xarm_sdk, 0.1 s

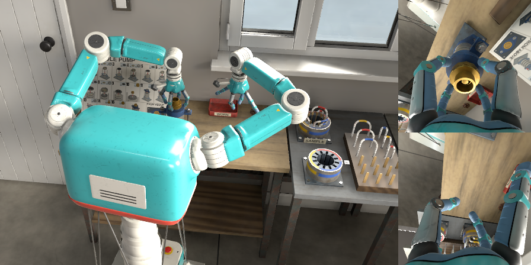R 438 -282 237, 1 1 -100, 92 -38 1, 28, tips 0 -21 124, 96 0 109, 0 21 123, -96 0 108. L 418 -27 206, 1 -1 -100, 5 100 -1, 66, tips 0 40 123, 39 0 123, 0 -39 123, -39 0 123. Camera -933 -469 1247, 74 18 -65, 25 -97 2
right.set_servo_cartesian([437.7, -282.1, 237.3, 179.7, -0.5, 67.4])
right.set_gripper_position(191)
right.move_thumb(0.0, -20.8, 123.5)
right.move_index(96.2, 0.0, 108.6)
right.move_middle(0.0, 21.0, 123.5)
right.move_ring(-96.4, 0.0, 108.5)
left.set_servo_cartesian([417.9, -26.6, 205.8, -179.7, 0.6, 176.9])
left.set_gripper_position(443)
left.move_thumb(0.0, 39.6, 123.3)
left.move_index(39.4, 0.0, 123.1)
left.move_middle(0.0, -39.4, 123.3)
left.move_ring(-39.4, 0.0, 122.7)

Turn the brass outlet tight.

right.set_servo_cartesian([437.6, -282.3, 237.3, 179.7, -0.5, 67.4])
right.set_gripper_position(190)
right.move_index(96.2, 0.0, 108.8)
right.move_middle(0.0, 21.3, 123.3)
right.move_ring(-96.1, 0.0, 108.8)
left.set_servo_cartesian([416.2, -27.2, 205.2, -180.2, 0.5, 188.3])
left.set_gripper_position(444)
left.move_thumb(0.0, 38.9, 122.6)
left.move_index(39.6, 0.0, 123.0)
left.move_middle(0.0, -39.4, 122.8)
left.move_ring(-39.7, 0.0, 122.7)
